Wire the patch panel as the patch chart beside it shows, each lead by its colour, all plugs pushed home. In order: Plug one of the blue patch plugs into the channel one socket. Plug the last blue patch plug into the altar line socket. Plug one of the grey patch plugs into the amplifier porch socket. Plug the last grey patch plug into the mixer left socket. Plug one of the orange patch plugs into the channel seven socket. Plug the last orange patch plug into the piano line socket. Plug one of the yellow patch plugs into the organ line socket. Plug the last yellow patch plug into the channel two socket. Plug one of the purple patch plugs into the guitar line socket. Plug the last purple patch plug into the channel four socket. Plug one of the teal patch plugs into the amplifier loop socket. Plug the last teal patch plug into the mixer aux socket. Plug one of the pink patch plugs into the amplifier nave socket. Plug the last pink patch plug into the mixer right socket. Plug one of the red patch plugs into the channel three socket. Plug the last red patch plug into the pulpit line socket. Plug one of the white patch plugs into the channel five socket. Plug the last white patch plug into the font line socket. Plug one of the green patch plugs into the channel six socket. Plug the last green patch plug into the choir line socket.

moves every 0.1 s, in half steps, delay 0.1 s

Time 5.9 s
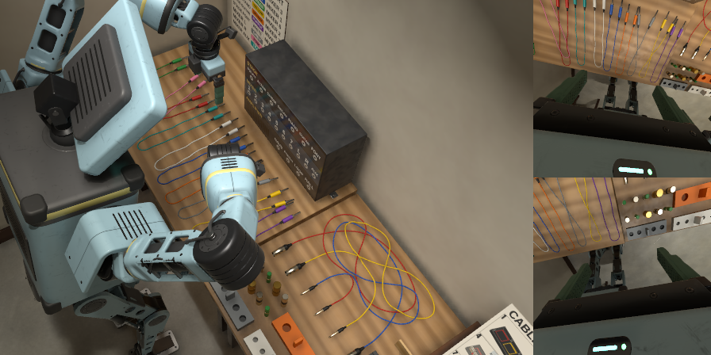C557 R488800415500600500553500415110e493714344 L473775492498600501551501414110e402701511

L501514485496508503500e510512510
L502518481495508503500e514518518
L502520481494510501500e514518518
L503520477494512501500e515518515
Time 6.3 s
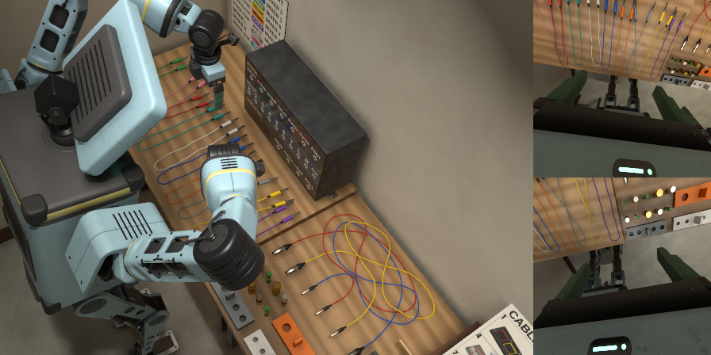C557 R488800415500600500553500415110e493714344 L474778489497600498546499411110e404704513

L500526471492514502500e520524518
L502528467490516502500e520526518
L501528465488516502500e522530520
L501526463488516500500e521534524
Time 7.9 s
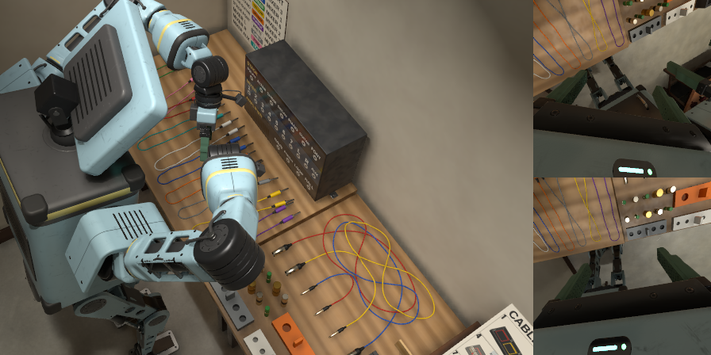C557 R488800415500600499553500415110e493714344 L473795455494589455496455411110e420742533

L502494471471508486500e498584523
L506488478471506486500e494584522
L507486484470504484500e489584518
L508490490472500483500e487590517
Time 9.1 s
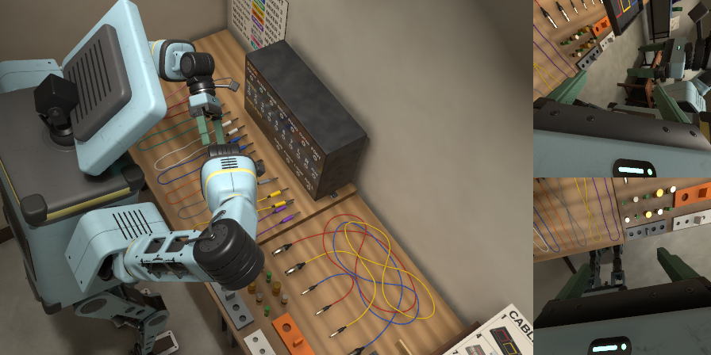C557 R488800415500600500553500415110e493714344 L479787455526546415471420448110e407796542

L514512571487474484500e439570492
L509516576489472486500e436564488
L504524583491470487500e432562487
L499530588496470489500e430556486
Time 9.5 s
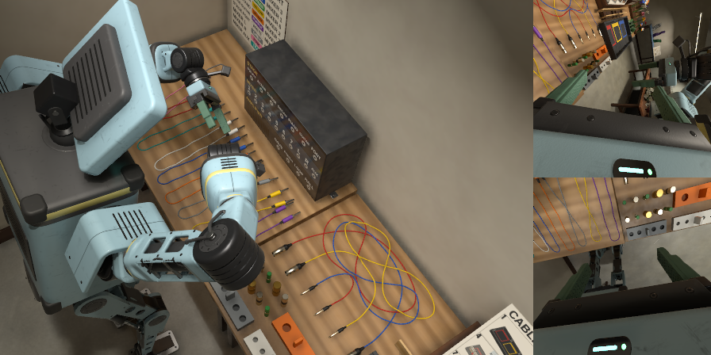C557 R488799415500600500553500415110e493714344 L482789471547532418470418451110e394811540

L494534593498468490500e427548484
L488536594500468492500e425544482
L483542595505468493500e425538481
L476544595507468494500e425532481
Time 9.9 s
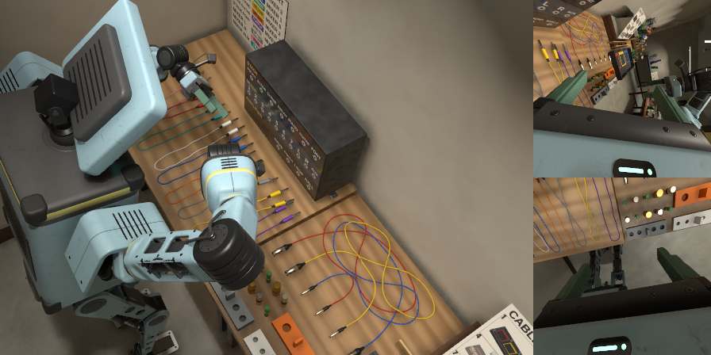C557 R488800415500600500553500415110e493714344 L481796491567526430476419447110e379822537

L468546594510468498500e423524481
L462548593512468500500e423520481
L455544593516470501500e424514479
L451546590517470503500e426508478
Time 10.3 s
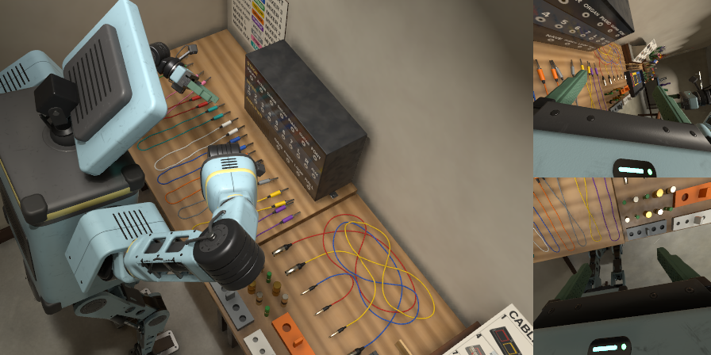C557 R488800415500600500553500415110e493714344 L473808514583529453490424435110e358829531

L448540586519472504500e429502480
L443540581520474506500e431498481
L440534577522476506500e433494483
L437532574522478508500e435490482
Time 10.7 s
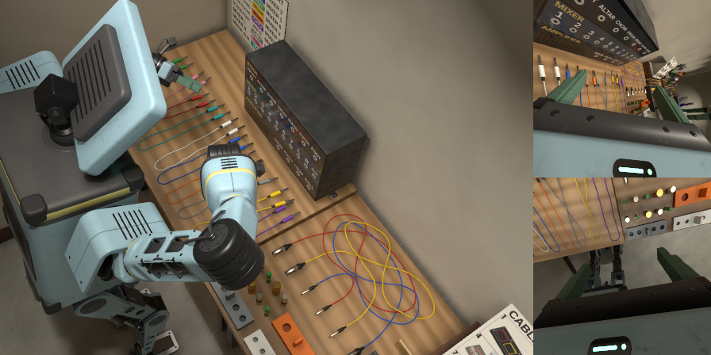C557 R488800415500600500553500415110e493714344 L461816532590537476507434425110e343829527

L437528570522480510500
L438522566522480510500
L439520559522482510500
L440514555522486510500
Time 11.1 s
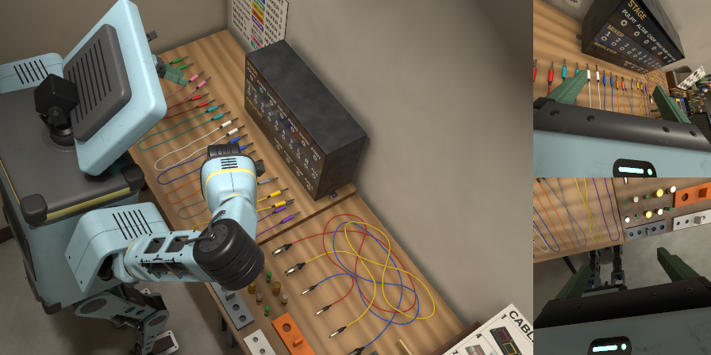C557 R488800415500600500553500415110e493714344 L447822547589545497523449417110e330825523

L441510551523486512500
L444506546523488512500e457476490
L447504541520490510500e460472492
L451502539520490510500e464474493
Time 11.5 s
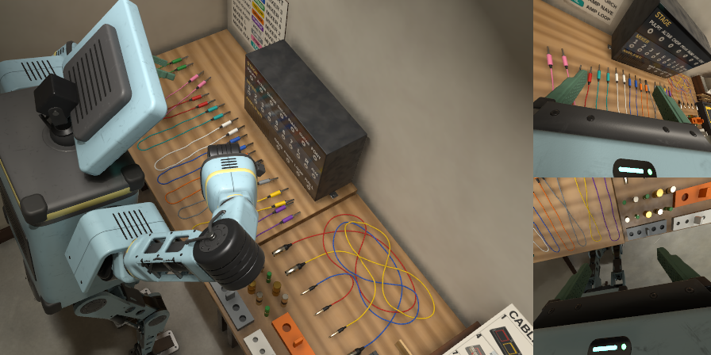C557 R488800415500600500553500415110e493714344 L436824556585551511533463413110e323822521

L454500536520492510500e468478492
L459498531518494511500e473478495
L463492528516494509500e476478495
L466494525516494509500e478480494
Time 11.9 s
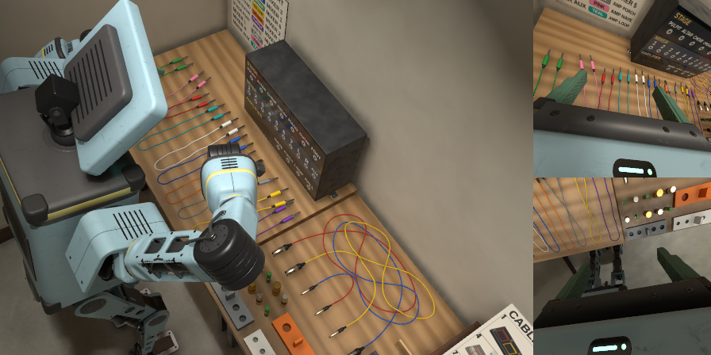C557 R488799415500600500553500415110e493714344 L425824565580555525542481411110e314815519

L470494522514496509500e481480498
L473496518512496508500e483482497
L478494515511498506500e485484497
L482494512509498506500e487486498
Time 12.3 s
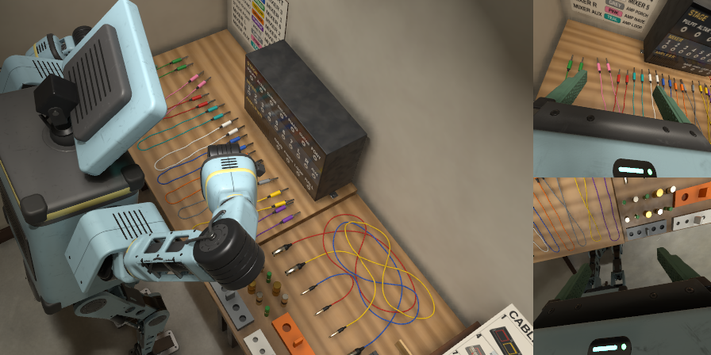C557 R488800415500600500553500415110e493714344 L419822569575557533545492411110e310811518

L484494511507498505500e492488500
L487496509507498503500e491490498
L491496506505498503500
L495498503502500502500
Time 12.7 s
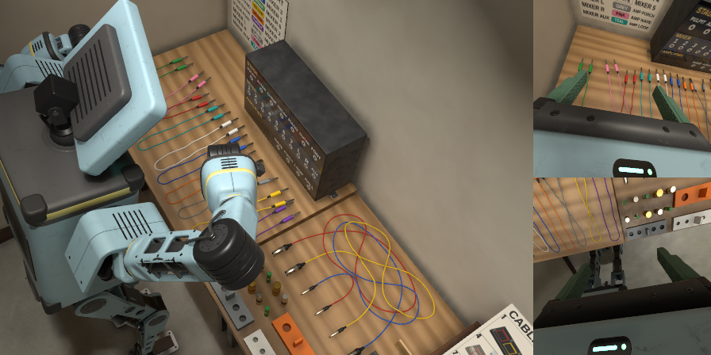C557 R488800415500600500553500415110e493714344 L416821571573557537546498411110e309810518

hold
hold
hold
R520512500503490495492e515522493
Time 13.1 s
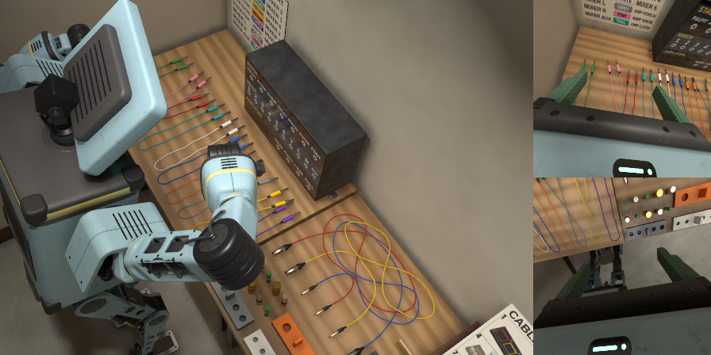C557 R488800415500600500553500415110e493714344 L415821572573557538546499411110e308809518

R543524501507480493476e527542482
R568536503510472490500e529550480
R582544504512464487478e526550476
R589546505515460485500e522554469
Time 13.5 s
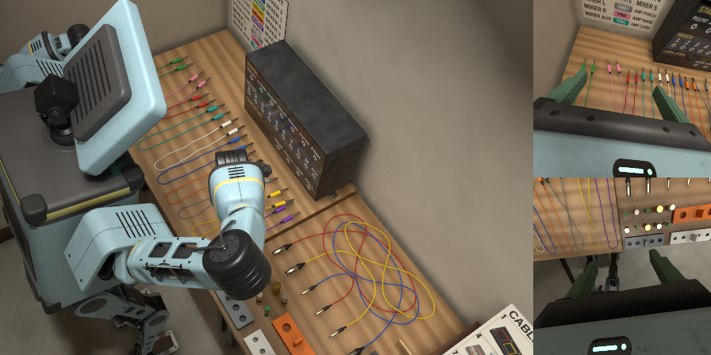C557 R499805415505600505567500425079e499724340 L415821572573557538546499411110e308809518

R591548504517458484482
R593548504518458486500
R593550504518458488483 L500500500
R593550504518460490500
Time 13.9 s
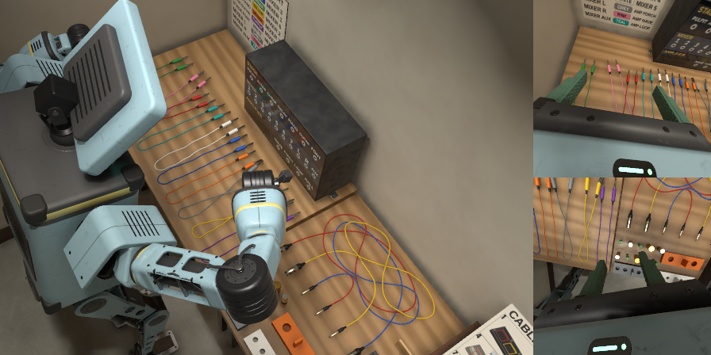C557 R516814416511598518584500446054e502733334 L415821572573557538546499411110e308809518

R591546504518462490490
R574536503517468493500
R555528501513476495500
R531514502509486496500
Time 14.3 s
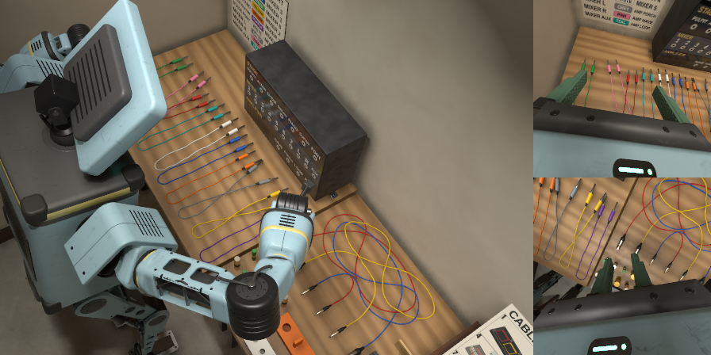C557 R534824417509594532596500472030e505744331 L415821572573557538546499411110e308809518

R511504502
hold
hold
hold
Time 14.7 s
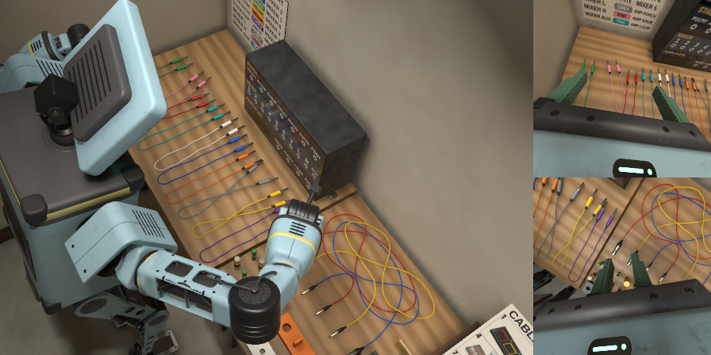C557 R538826417509593537597500478030e505747330 L415821572573557538546499411110e308809518

hold
R498510500498500502500 L500508500500500502500
R498530500e510514508 L500528500499500504500e507526494
R498550500498500502500e516526509 L500546500e510546490
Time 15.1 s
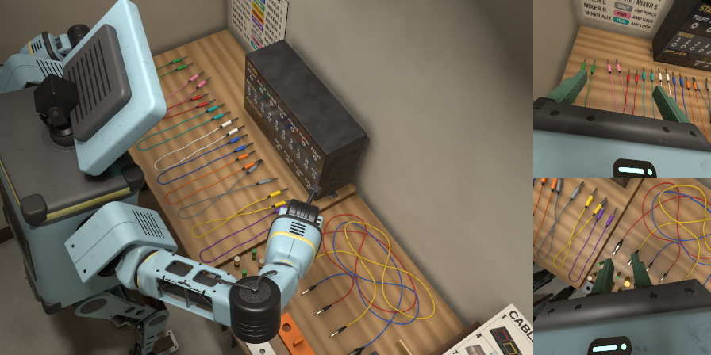C557 R538829417508593536597500478030e506747331 L415823572572558538546500411110e309811517

R498560498498500502500e517542505 L500558498e509556486
R500544500e512542498 L500546500e507556486
R500536500e507538496 L500538500e508554488
R502528502502500498500e503536495 L500530500502500498500e507550493
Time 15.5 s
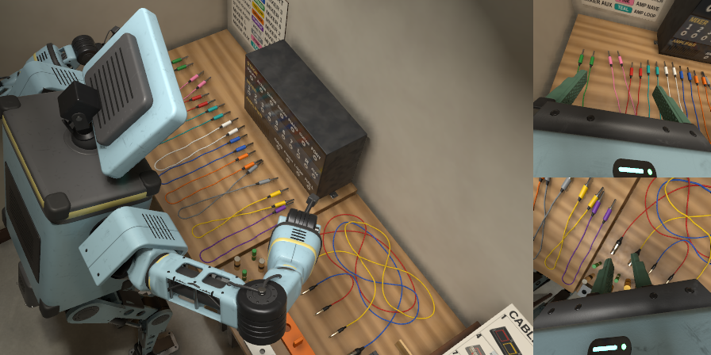C557 R538840417507593536597501478030e508754332 L415834572571559537546500411110e310820515

R503514504e498534490 L502518502502500498500e505544497
R500500502502500498500e496516493 L502502502502500498500e504528501
hold
hold
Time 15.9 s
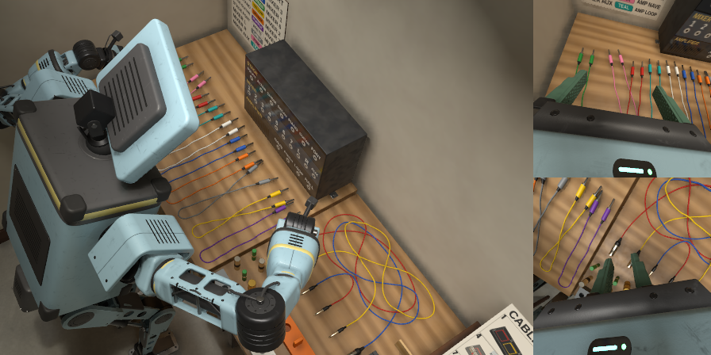C557 R538842417509593537597500477030e508761330 L415837572572558538546500411110e312829514

hold
hold
L524510489498498502460
L551518478495496507460
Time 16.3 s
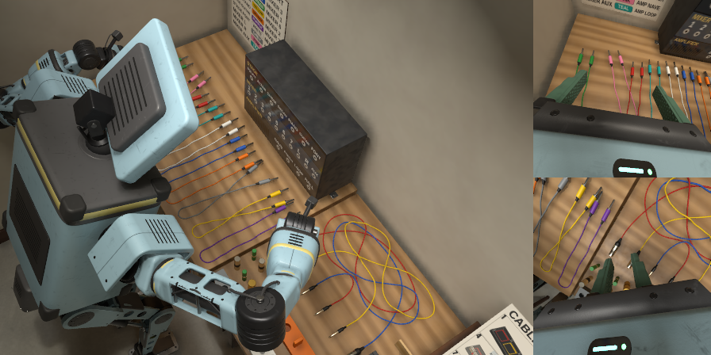C557 R538842417509593537597500477030e508760330 L417837571572558538547500412106e313829516

L578526470494496511460
L591532465493496514460
L585530467493496514460e566468595
L568524472494496511467e561464580
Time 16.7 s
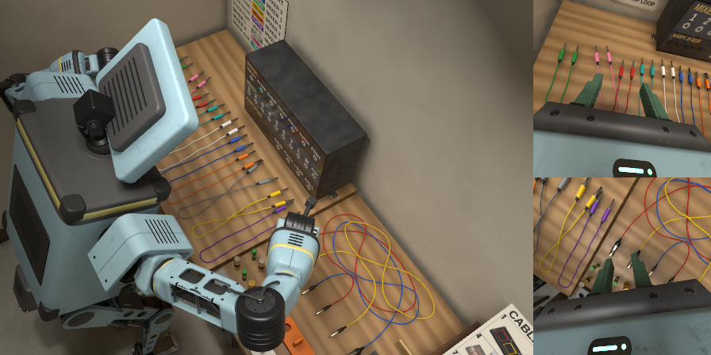C557 R538842417509593536597500477030e508760331 L433843565566565537549500413056e321827529

L558522476496496509500
R500500500 L557522478496496509500
L559522478494496509500e580540525
L562522475494498509500e593580496
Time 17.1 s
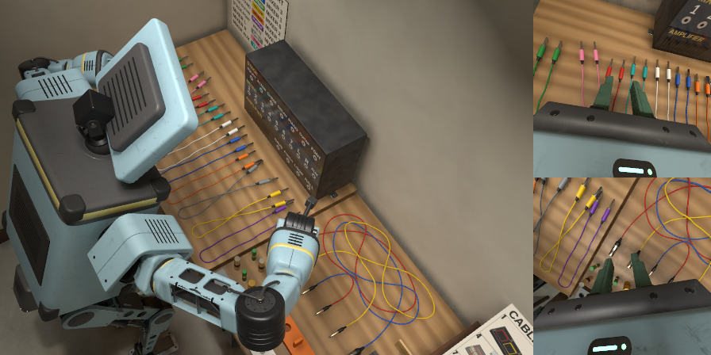C557 R538842417509593536597500477030e508760331 L448848560559572537553500415030e340825544

L566524472493498507500e600580488
L575526468494496509500e610562490
L593534463491496514500
L610536457491496514500
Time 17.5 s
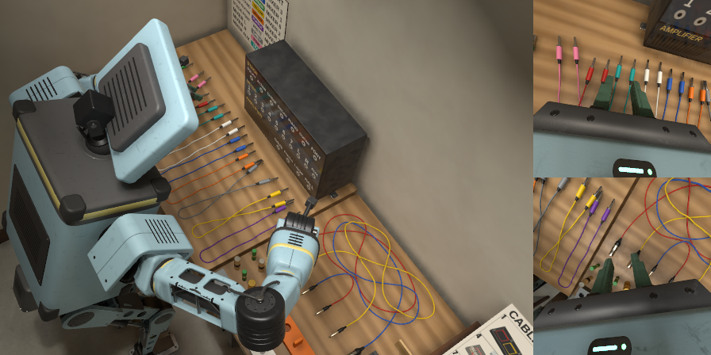C557 R538842417509593537597500477030e508760331 L464853553552578534555500416030e364840542

L613542455491494514500
L600548461491494514500
L579560476492496512500
L553568491493496507500
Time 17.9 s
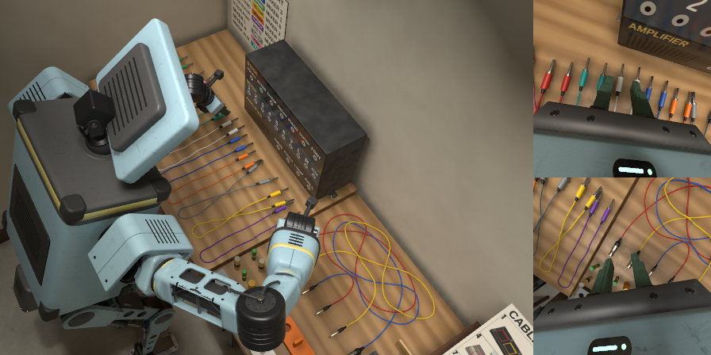C557 R538842417509593536597500477030e508760331 L486864545543585530558500418030e391845535

L529568504
L512554508498500500500
L501530506
L498510502500500500500
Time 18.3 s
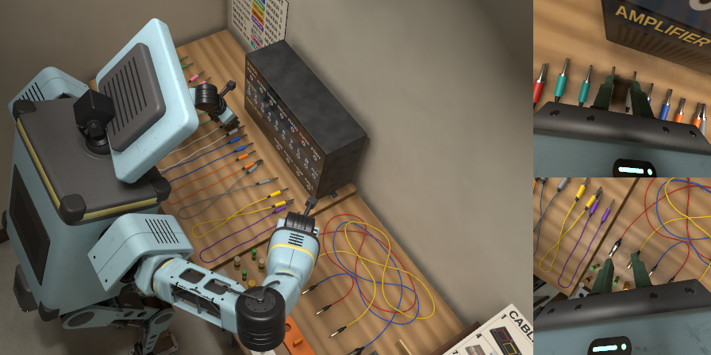C557 R538842417509593536597500477030e508760331 L491875546541587529558500419030e393847532

hold
hold
hold
L500500500500500500505
L502502502
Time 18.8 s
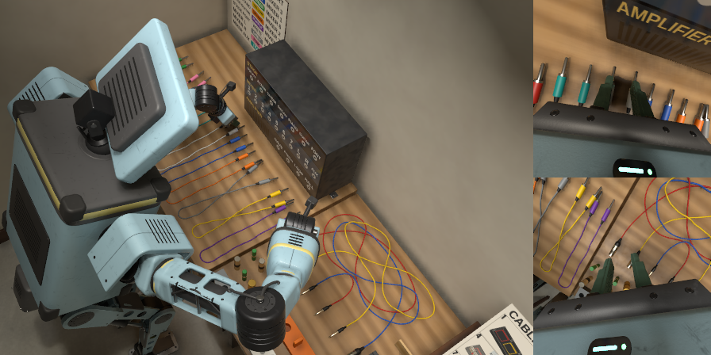C557 R538842417509593537597500477030e508760331 L491875546541586529559500419031e393848532

L507504503
L509506504
L509506504
L509506504500498500500
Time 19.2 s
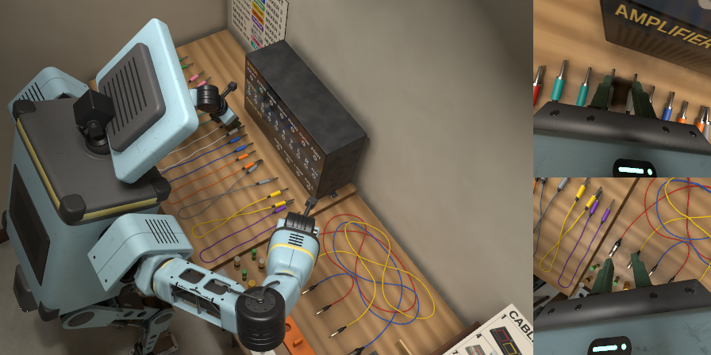C557 R538842417509593537597500477030e508760331 L492876547541587529559500419035e394847531

L509506504
L509506504
L509504504
L507506505
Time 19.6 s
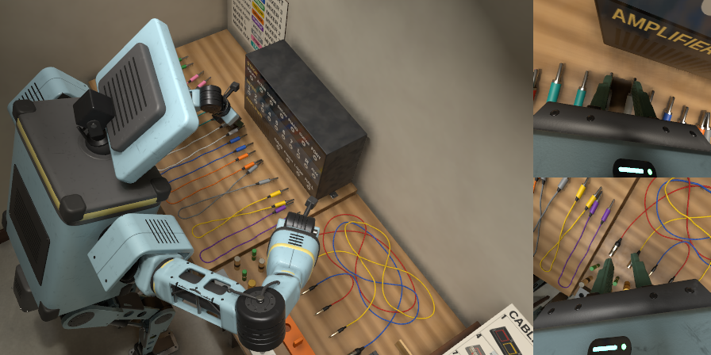C557 R538842417509593537597500477030e508760331 L494877548540587530559500419035e396847531

L502510502
L500512500
L500512500
L500514500
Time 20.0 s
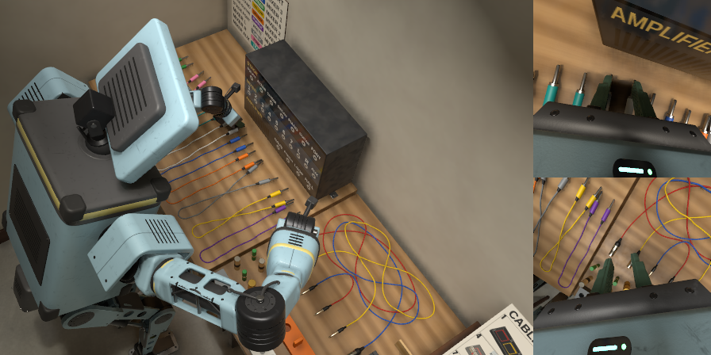C557 R538842417509593537597500477030e508760331 L495879548541586530559500419035e396848530

L500500500
hold
L500500500
hold
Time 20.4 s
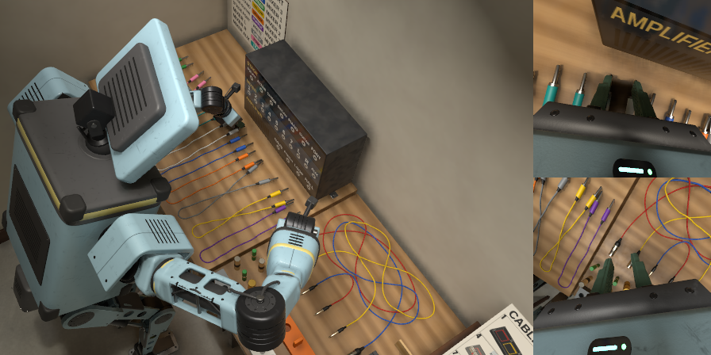C557 R538842417509593536597500477030e508760331 L495879548540587530559500419035e396848530

hold
hold
L493500495
L484498489
